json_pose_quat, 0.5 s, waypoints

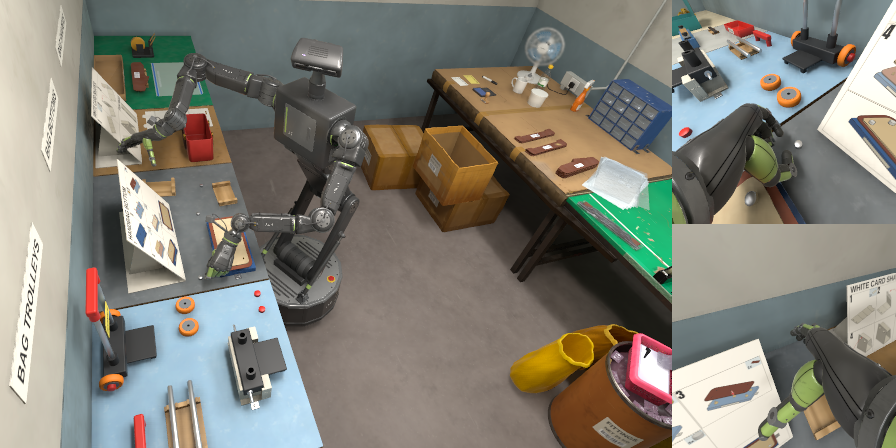R 581 -384 243, 55 18 -82, 30 -95 -1, 96, tips 15 -31 112, 21 125 112, 4 125 113, -12 125 109, -29 121 88. L 635 83 36, 31 -37 -88, -75 -66 1, 14, tips 18 -27 107, 17 -67 108, 6 -44 74, -10 -40 66, -21 -39 60. Base. Camera 1219 944 1332, -61 -38 -70, -64 76 15
{"right": {"position": [0.581, -0.384, 0.243], "rotation": [0.049, -0.942, -0.142, -0.299], "gripper": 0.096, "thumb": [0.015, -0.031, 0.112], "index": [0.021, 0.125, 0.112], "middle": [0.004, 0.125, 0.113], "ring": [-0.012, 0.125, 0.109], "little": [-0.029, 0.121, 0.088]}, "left": {"position": [0.635, 0.083, 0.036], "rotation": [0.107, 0.882, -0.400, 0.224], "gripper": 0.014, "thumb": [0.018, -0.027, 0.107], "index": [0.017, -0.067, 0.108], "middle": [0.006, -0.044, 0.074], "ring": [-0.010, -0.040, 0.066], "little": [-0.021, -0.039, 0.060]}, "base": [0.000, 0.000, 0.000]}

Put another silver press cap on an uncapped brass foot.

{"right": {"position": [0.581, -0.385, 0.242], "rotation": [0.049, -0.942, -0.143, -0.298], "thumb": [0.014, -0.032, 0.112], "middle": [0.004, 0.126, 0.112]}, "left": {"position": [0.657, 0.066, -0.003], "rotation": [0.109, 0.881, -0.399, 0.228], "thumb": [0.018, -0.026, 0.107], "middle": [0.006, -0.044, 0.073]}}
